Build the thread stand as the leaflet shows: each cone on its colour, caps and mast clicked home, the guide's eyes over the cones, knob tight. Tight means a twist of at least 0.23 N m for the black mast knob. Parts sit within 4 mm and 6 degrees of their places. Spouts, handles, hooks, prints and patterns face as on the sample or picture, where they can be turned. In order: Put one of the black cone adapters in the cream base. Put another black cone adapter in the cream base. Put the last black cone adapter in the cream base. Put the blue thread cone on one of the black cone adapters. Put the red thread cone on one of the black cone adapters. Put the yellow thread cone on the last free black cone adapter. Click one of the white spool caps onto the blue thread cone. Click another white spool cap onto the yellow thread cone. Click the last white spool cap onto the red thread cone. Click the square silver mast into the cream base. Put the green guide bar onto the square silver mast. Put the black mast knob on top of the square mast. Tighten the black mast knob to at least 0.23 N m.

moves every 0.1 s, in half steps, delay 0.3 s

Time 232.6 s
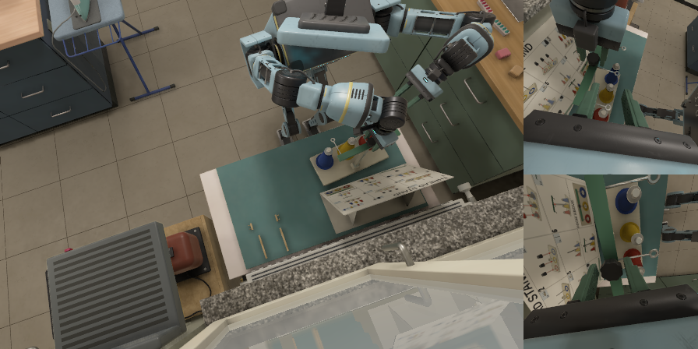C572 R582752354498600500440499580042e509700378 L599731378433564463452500588038e679730453

R500500500502396499500
R500500500502396499500
R500500500503396501500
R500500500503396501500e502508495
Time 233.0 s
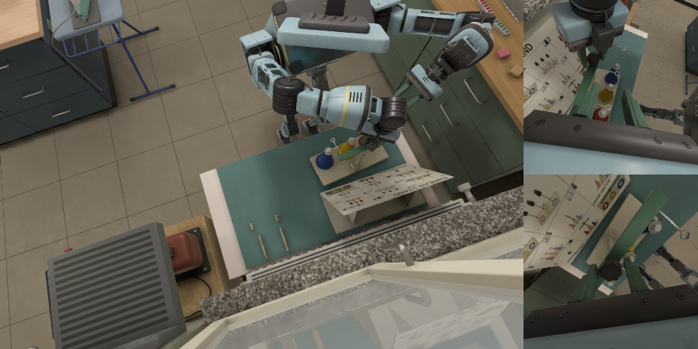C572 R582752354498600501403498524042e509703376 L599731378433564463452500588038e679730453

R503500501503394501500
R501500502502394499500
R500502500502396499500e498508494
R499500498503396501500
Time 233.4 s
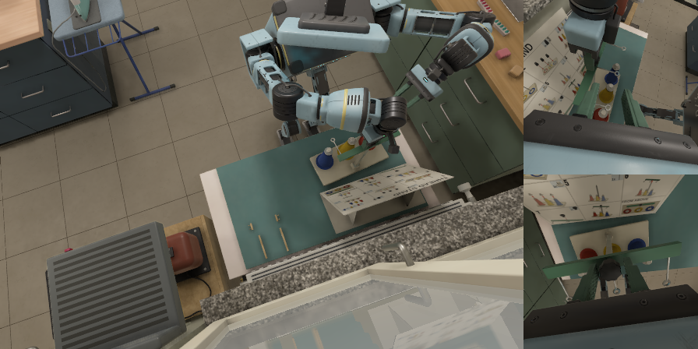C572 R582752354498600501420499441042e509707374 L599731378433564463452500588038e679730453

R500498500503396501500
R501500502503396501500
R500500500502394499500
R500502500502394499500
